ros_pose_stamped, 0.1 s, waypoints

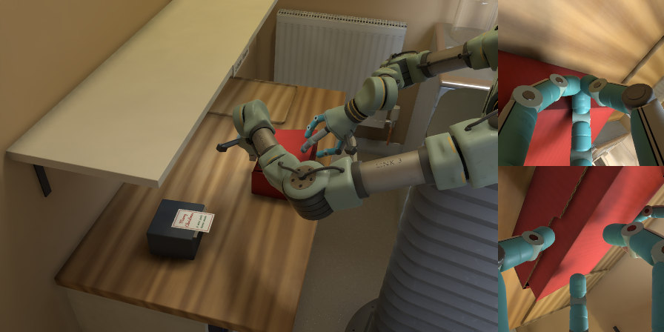R 478 -2 119, 61 13 -78, 76 17 63, 54, tips 0 -36 147, 31 13 146, -32 14 146. L 630 34 76, 23 -54 -81, 94 -9 33, 0, tips 0 7 146, 6 -5 147, -7 -4 146. Base. Camera 151 979 886, 36 -68 -64, -88 -47 1
right_pose: {position: {x: 0.4785, y: -0.0020, z: 0.1185}, orientation: {x: 0.591, y: 0.735, z: 0.258, w: 0.209}}
right_gripper: {position: 0.0539}
right_thumb: {thumb_x: 0.0000, thumb_y: -0.0358, thumb_z: 0.1469}
right_index: {index_x: 0.0312, index_y: 0.0129, index_z: 0.1462}
right_middle: {middle_x: -0.0322, middle_y: 0.0145, middle_z: 0.1463}
left_pose: {position: {x: 0.6297, y: 0.0341, z: 0.0760}, orientation: {x: 0.735, y: 0.605, z: -0.086, w: 0.295}}
left_gripper: {position: 0.0000}
left_thumb: {thumb_x: 0.0000, thumb_y: 0.0072, thumb_z: 0.1461}
left_index: {index_x: 0.0058, index_y: -0.0049, index_z: 0.1467}
left_middle: {middle_x: -0.0071, middle_y: -0.0038, middle_z: 0.1460}
base: {forward: 0.0000, left: 0.0000, turn_left: 0.000}

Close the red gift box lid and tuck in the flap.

right_pose: {position: {x: 0.4900, y: 0.0021, z: 0.1244}, orientation: {x: 0.590, y: 0.734, z: 0.262, w: 0.212}}
right_gripper: {position: 0.0555}
right_thumb: {thumb_x: 0.0000, thumb_y: -0.0360, thumb_z: 0.1470}
right_index: {index_x: 0.0312, index_y: 0.0176, index_z: 0.1462}
right_middle: {middle_x: -0.0311, middle_y: 0.0172, middle_z: 0.1463}
left_pose: {position: {x: 0.6294, y: 0.0343, z: 0.0763}, orientation: {x: 0.731, y: 0.609, z: -0.084, w: 0.296}}
left_thumb: {thumb_x: 0.0000, thumb_y: 0.0037, thumb_z: 0.1442}
left_index: {index_x: 0.0014, index_y: -0.0024, index_z: 0.1443}
left_middle: {middle_x: -0.0029, middle_y: -0.0037, middle_z: 0.1444}
base: {forward: 0.0001, left: 0.0002, turn_left: 0.000}
